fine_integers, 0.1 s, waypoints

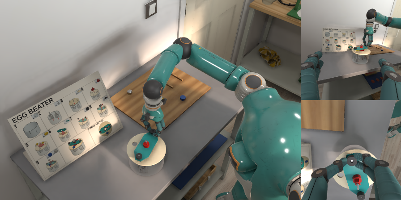R 454 -201 143, 0 0 -100, -73 68 0, 15, tips 0 -16 145, 12 15 146, -12 17 146. L 453 196 198, 36 -93 -7, -93 -37 0, 126, tips 0 75 145, 12 -74 147, -12 -74 147. Base. Camera 574 609 1170, -9 -69 -72, -99 14 0
45366,-20133,14273,12568,-28785,-81,1474,0,-1586,14530,1152,1503,14635,-1151,1692,14609,45316,19612,19760,15389,-10520,14381,12610,0,7515,14544,1151,-7409,14653,-1152,-7409,14653,0,0,0

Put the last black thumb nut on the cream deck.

45224,-20144,14179,1874,-31370,-85,0,0,-581,14195,1152,780,14413,-1151,683,14294,45301,19592,19763,15405,-10510,14385,12610,0,7516,14544,1151,-7410,14652,-1151,-7410,14652,-3,-5,-1
